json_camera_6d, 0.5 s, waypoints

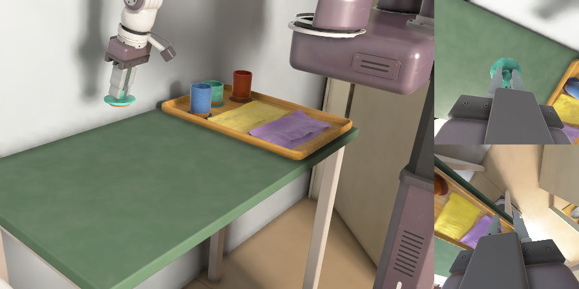R 341 -271 1392, -6 91 42, 97 -5 25, 30. L -222 -125 1042, -32 80 51, 47 -33 82, 21. Base. Camera 480, 6 -91 -41
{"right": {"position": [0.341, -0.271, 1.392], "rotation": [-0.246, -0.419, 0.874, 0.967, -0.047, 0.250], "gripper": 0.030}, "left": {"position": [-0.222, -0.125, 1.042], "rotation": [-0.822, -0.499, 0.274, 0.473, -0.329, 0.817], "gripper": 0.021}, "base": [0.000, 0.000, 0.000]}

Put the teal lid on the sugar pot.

{"right": {"position": [0.341, -0.271, 1.392], "rotation": [-0.246, -0.419, 0.874, 0.967, -0.046, 0.250], "gripper": 0.030}, "left": {"position": [-0.114, -0.191, 1.206], "rotation": [-0.552, -0.610, 0.568, 0.801, -0.198, 0.566], "gripper": 0.013}, "base": [0.000, 0.000, 0.000]}
